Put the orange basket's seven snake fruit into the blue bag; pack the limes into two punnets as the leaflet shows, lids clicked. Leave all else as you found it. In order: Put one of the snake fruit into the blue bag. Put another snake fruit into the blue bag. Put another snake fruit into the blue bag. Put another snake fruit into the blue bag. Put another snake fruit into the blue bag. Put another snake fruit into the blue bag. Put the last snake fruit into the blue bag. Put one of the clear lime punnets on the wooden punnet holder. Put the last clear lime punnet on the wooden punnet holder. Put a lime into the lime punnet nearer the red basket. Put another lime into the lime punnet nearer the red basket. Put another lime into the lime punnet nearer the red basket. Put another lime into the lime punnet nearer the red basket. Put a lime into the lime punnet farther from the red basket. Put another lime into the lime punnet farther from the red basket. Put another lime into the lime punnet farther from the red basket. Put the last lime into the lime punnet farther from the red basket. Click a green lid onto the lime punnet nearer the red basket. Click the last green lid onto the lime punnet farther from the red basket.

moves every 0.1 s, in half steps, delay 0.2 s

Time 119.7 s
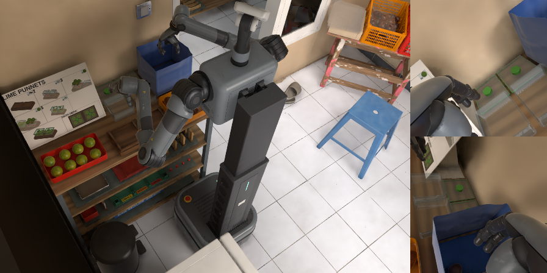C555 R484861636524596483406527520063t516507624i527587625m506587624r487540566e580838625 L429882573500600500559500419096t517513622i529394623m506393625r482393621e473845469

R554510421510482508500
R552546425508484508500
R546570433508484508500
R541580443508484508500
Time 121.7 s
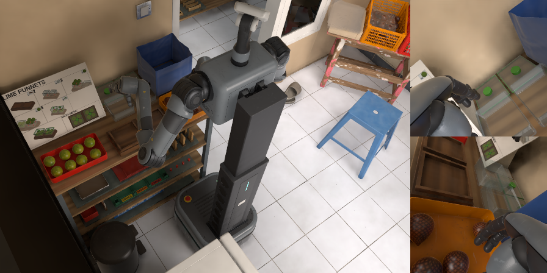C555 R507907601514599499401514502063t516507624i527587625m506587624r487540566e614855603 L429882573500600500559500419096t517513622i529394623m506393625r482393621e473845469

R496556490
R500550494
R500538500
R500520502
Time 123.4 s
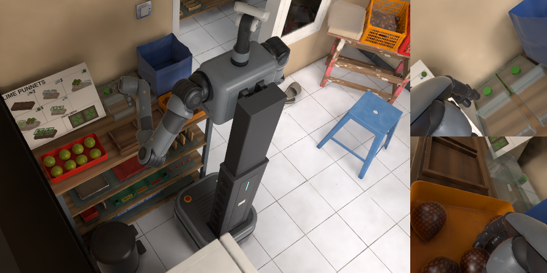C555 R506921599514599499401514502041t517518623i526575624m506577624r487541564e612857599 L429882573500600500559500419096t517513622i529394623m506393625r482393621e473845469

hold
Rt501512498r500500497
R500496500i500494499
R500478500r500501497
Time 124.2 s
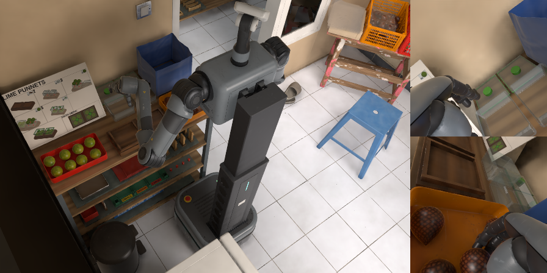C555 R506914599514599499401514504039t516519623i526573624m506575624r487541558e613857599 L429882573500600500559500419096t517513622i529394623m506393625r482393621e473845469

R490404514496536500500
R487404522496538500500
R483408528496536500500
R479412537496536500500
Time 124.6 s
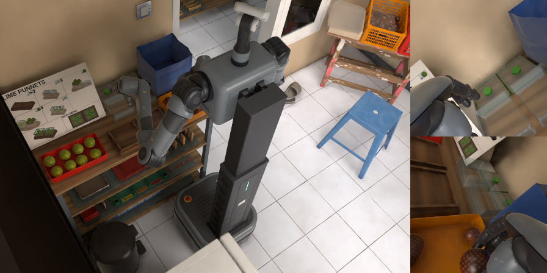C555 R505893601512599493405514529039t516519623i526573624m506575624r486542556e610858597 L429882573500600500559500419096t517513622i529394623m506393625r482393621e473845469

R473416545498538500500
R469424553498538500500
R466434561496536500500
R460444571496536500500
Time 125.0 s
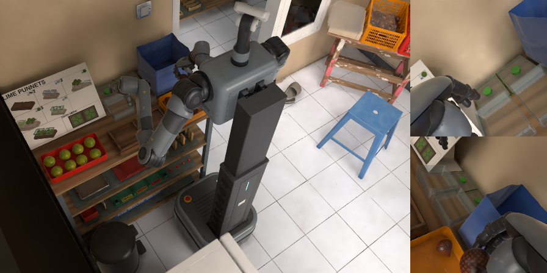C555 R500875610509599487417514554039t516519623i526573624m506575624r486542556e597859598 L429882573500600500559500419096t517513622i529394623m506393625r482393621e473845469

R456458577498536500500e431478536
R456478581498536500500e449466551
R454494585498538502500e455466547
R456514583498538502500e463466539
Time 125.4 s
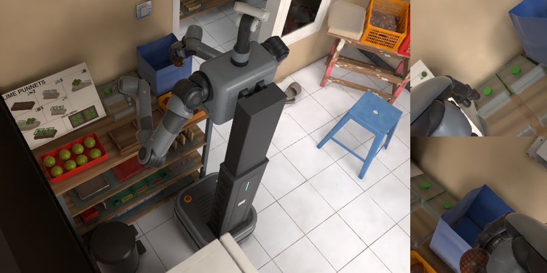C555 R491864626504598482435517574039t516519623i526573624m506575624r486542556e582854606 L429882573500600500559500419096t517513622i529394623m506393625r482393621e473846469

R458532579496538502500e469468535
R464550573498536502500e473476523
R470564563498536502500e479478521
R473576551498538502500e480482514
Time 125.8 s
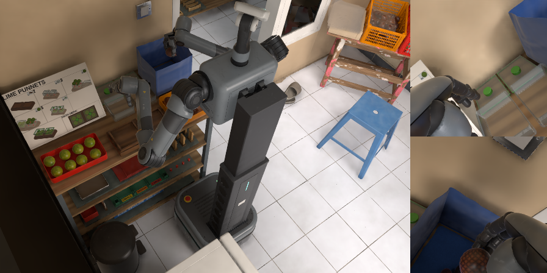C555 R481869643499598478459519589039t516519623i526573624m506575624r486542556e574847614 L429882573500600500559500419096t517513622i529394623m506393625r482393621e473846469

R479584543498538502500e480482510
R485592532498536502500e480484508
R491594526498536502500e478488503
R494598518498538502500e470496487
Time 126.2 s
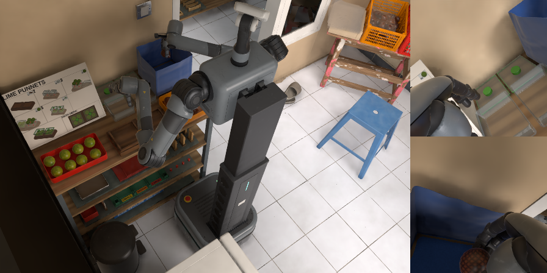C555 R475886654492597477485522596039t516519623i526573624m506575624r486542556e569843617 L429882573500600500559500419096t517513622i529394623m506393625r482393621e473845469

R498598510498536502500
R500594504500526502500
R502586500500516500500
R502566500
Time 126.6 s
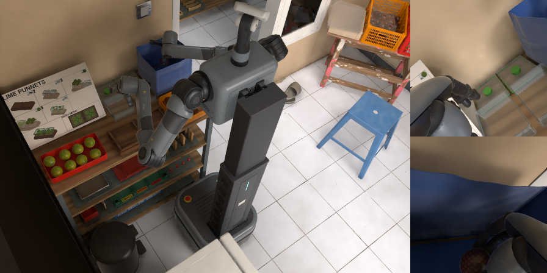C555 R473907658485596477511524596039t516519623i526573624m506575624r486542556e561842612 L429882573500600500559500419096t517513622i529394623m506393625r482393621e473845469

R502546500t502509499i500496500m500494499
R502522500t501503500i500499500m500498500
Rt500499500i500501500m500501500
Rt499499500i500501500m500501500
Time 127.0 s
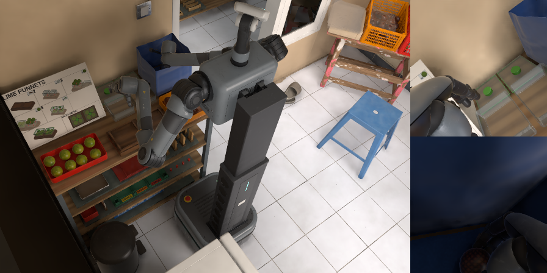C555 R473919658485596478515525596039t517519623i526574625m506575624r486542556e557841609 L429882573500600500559500419096t517513622i529394623m506393625r482393621e473845469

Rt499499500i500502500m500502500
Rt500498500i500502500m500502500
Rt500494500i501506500m500506500r500499502
Ri501506500r500499505
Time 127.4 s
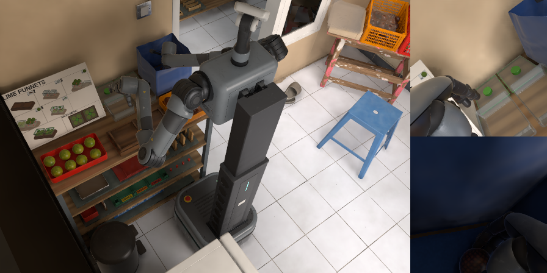C555 R473919658484596478515524596044t516516624i526576625m506578625r486542556e557841609 L429882573500600500559500419096t517513622i529394623m506393625r482393621e473845469

Rr500499505
Rt501498500i500503500r500499506
Rr500499505
Rr500499504
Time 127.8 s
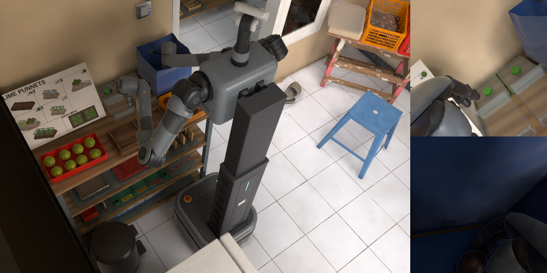C555 R473919658484596478515524596055t516511624i527582625m506583625r487541561e557841609 L429882573500600500559500419096t517513622i529394623m506393625r482393621e473845469

Rr500500503
hold
R500500500
R500496500
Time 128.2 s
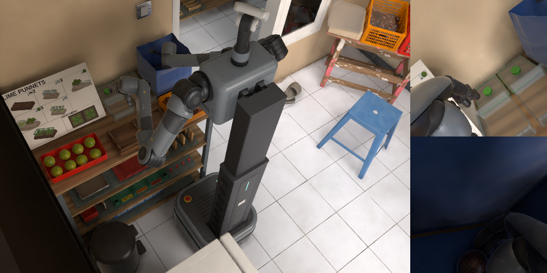C555 R473919658484596478515524596056t517510624i527583625m506583625r487540566e557841609 L429882573500600500559500419096t517513622i529394623m506393625r482393621e473845469

R500478500
R500456498t500497500i500503500m500503500
R502430496t500496500i500504500m500504500
R504410492e533504523
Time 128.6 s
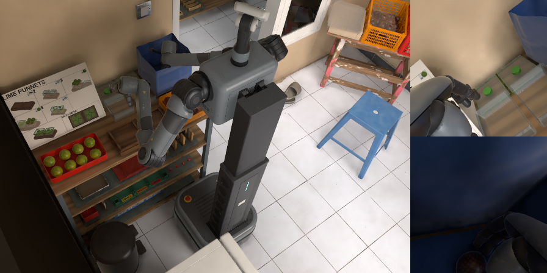C555 R473914658484596478515524596057t517510624i527584625m506584625r487540567e559842610 L429882573500600500559500419096t517513622i529394623m506393625r482393621e473845469

R508398484e535496533
R511396472500498500500e535492533
R513406466500492500500e531496523
R513418464500486500500e526500515
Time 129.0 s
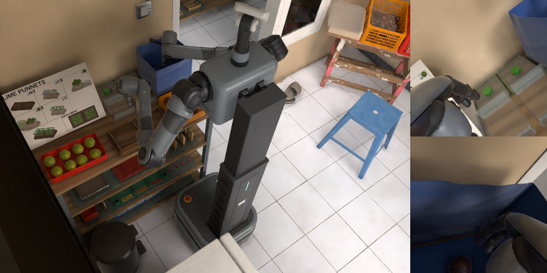C555 R474893654484596479515523596064t517507624i527587625m506587625r487540567e567842616 L429882573500600500559500419096t517513622i529394623m506393625r482393621e473845469

R513436468504476498500e526500515
R509452472506468498500
R507462474506464500500
R509466474506462500500
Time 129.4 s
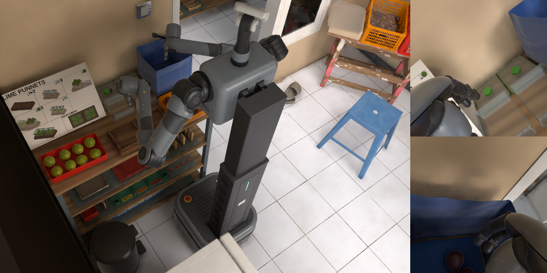C555 R477878647487597480499520598064t517507624i527587625m506587625r487540567e573842620 L429882573500600500559500419096t517513622i529394623m506393625r482393621e473846469

R509466474506462500500
R509466472506462502500
R511468470506464502500
R511470468506464500500
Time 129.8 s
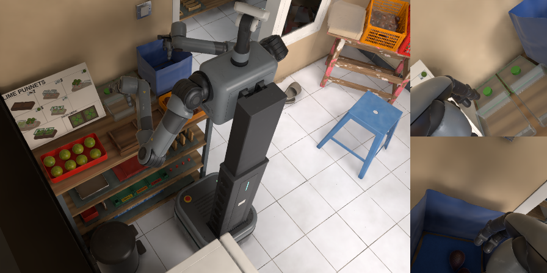C555 R480871641492598482470515594064t517507624i527587625m506587625r487540567e580842622 L429882573500600500559500419096t517513622i529394623m506393625r482393621e473846469

R511472466506462500500
R511476466506462500500
R511478464504464500500
R511480462506464500500
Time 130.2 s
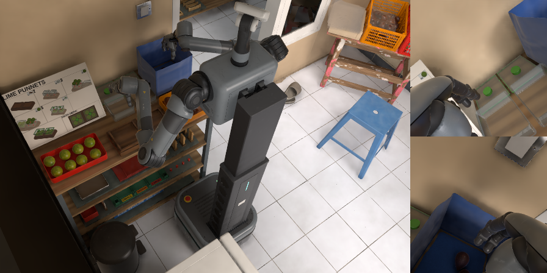C555 R482864634496599486445510583064t517507624i527587625m506587625r487540567e585841625 L429882573500600500559500419096t517513622i529394623m506393625r482393621e473846469

R511484460506464502500
R511488460506464502500
R511494458506464500500
R511502456506462500500
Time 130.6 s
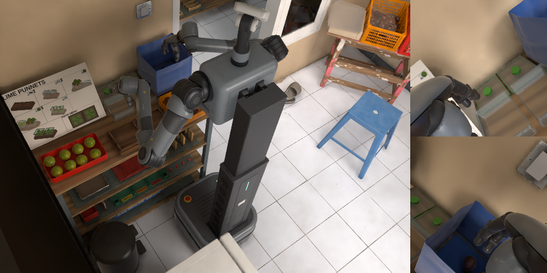C555 R485861626498600490424505565064t517507624i527587625m506587625r487540567e590840626 L429882573500600500559500419096t517513622i529394623m506393625r482393621e473846469

R511512458506462502500
R509518460506464502500
R507524466506464500500
R503534468506464500500
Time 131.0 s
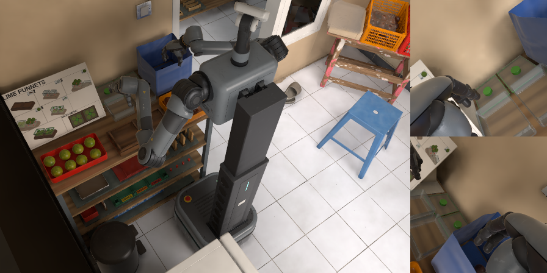C555 R487863616500600496409502541064t517507624i527587625m506587625r487540567e595840626 L429882573500600500559500419096t517513622i529394623m506393625r482393621e473846469

R501554464504472500500
R499576462502480500500
R495594466502488502500
R493602474
